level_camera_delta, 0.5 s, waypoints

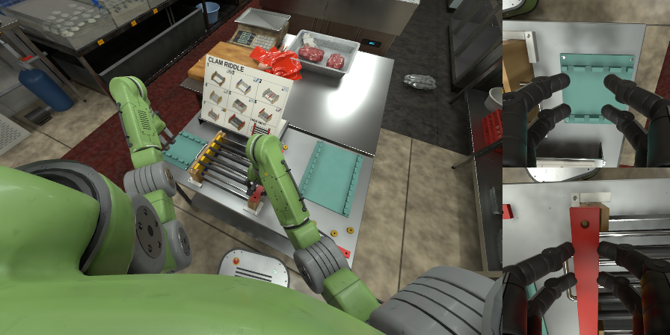R 35 648 285, 1 100 0, -89 1 46, 20, tips 19 -18 145, 18 18 145, -18 18 146, -18 -18 146. L -367 616 475, 0 100 0, -89 0 45, 34, tips 18 25 147, 18 -25 147, -18 -25 146, -18 25 147. Base. Head 13 60. Camera 783, 0 87 50, 100 0 0

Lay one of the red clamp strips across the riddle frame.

R491514505500500501485t500515494i500477490m500476489r500524489 L500500500500500500501t500499500i500499500m500499500r500500500 B500500500 E499499
